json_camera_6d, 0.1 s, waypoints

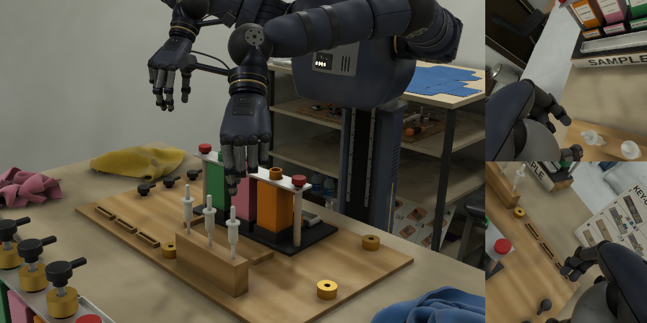R -145 -132 1335, 0 94 35, -45 31 -84, 55, tips 15 12 124, 24 82 125, 6 82 125, -10 40 66, -21 39 60. L -12 32 963, 0 94 35, 9 -34 93, 15, tips 15 -26 124, 15 -67 126, 7 -44 74, -10 -40 66, -21 -39 59. Base. Camera 1371, 0 -94 -35
{"right": {"position": [-0.145, -0.132, 1.335], "rotation": [0.895, 0.160, -0.416, -0.446, 0.313, -0.839], "gripper": 0.055, "thumb": [0.015, 0.012, 0.124], "index": [0.024, 0.082, 0.125], "middle": [0.006, 0.082, 0.125], "ring": [-0.010, 0.040, 0.066], "little": [-0.021, 0.039, 0.060]}, "left": {"position": [-0.012, 0.032, 0.963], "rotation": [-0.996, -0.034, 0.087, 0.094, -0.345, 0.934], "gripper": 0.015, "thumb": [0.015, -0.026, 0.124], "index": [0.015, -0.067, 0.126], "middle": [0.007, -0.044, 0.074], "ring": [-0.010, -0.040, 0.066], "little": [-0.021, -0.039, 0.059]}, "base": [0.000, 0.000, 0.000]}

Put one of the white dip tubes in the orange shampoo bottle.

{"right": {"position": [-0.145, -0.133, 1.335], "rotation": [0.891, 0.162, -0.424, -0.454, 0.311, -0.835], "gripper": 0.056, "thumb": [0.015, 0.011, 0.124], "index": [0.024, 0.082, 0.125], "middle": [0.006, 0.082, 0.125], "ring": [-0.010, 0.040, 0.066], "little": [-0.021, 0.039, 0.060]}, "left": {"position": [-0.014, 0.047, 0.962], "rotation": [-0.972, 0.082, -0.221, -0.235, -0.337, 0.912], "gripper": 0.015, "thumb": [0.015, -0.026, 0.124], "index": [0.015, -0.068, 0.126], "middle": [0.007, -0.044, 0.073], "ring": [-0.010, -0.041, 0.065], "little": [-0.021, -0.039, 0.058]}, "base": [0.000, 0.000, 0.000]}
